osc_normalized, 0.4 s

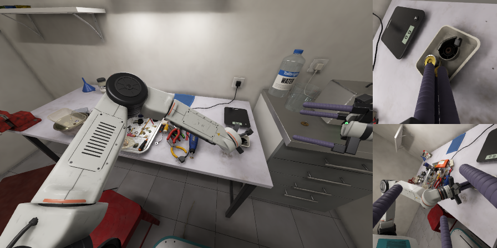R 544 -288 1053, 44 87 -24, 87 -48 -13, 116. L 672 -136 783, 71 -28 -64, -62 -69 -38, 9. Camera 137 17 1312, 74 17 -65, 23 -97 0

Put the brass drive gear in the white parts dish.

[-0.002, 0.000, 0.001, 0.000, 0.000, 0.000, -1.00, 0.000, 0.000, -0.030, 0.000, 0.000, 0.000, 0.92]
